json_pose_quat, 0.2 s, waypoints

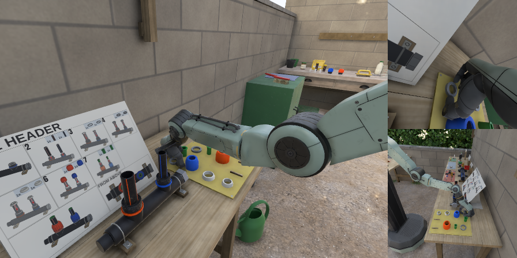R 815 -81 -1, -4 -24 -97, 98 -21 1, 27, tips 22 24 129, 22 88 130, 8 53 90, -13 48 80. Base. Camera 287 359 475, 63 -65 -43, -71 -70 2
{"arm": {"position": [0.815, -0.081, -0.001], "rotation": [0.081, 0.772, 0.624, -0.092], "gripper": 0.027, "thumb": [0.022, 0.024, 0.129], "index": [0.022, 0.088, 0.130], "middle": [0.008, 0.053, 0.090], "ring": [-0.013, 0.048, 0.080]}, "base": [0.000, 0.000, 0.000]}

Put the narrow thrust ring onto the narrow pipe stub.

{"arm": {"position": [0.814, -0.081, -0.002], "rotation": [0.080, 0.771, 0.625, -0.093], "gripper": 0.020, "thumb": [0.022, 0.029, 0.128], "index": [0.022, 0.084, 0.130], "middle": [0.007, 0.053, 0.089]}}
